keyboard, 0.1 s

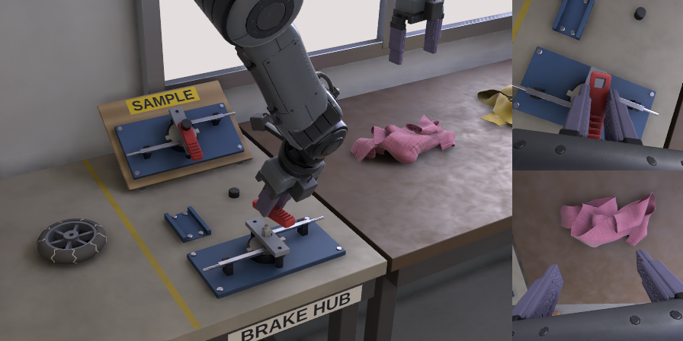R 322 522 1375, 0 100 0, 79 0 61, 94. L 26 654 1008, -31 87 37, 77 0 63, 22. Base. Camera 759, 0 50 86, 100 0 0

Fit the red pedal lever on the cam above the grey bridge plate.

L> d1 f2 s10 e3 x22
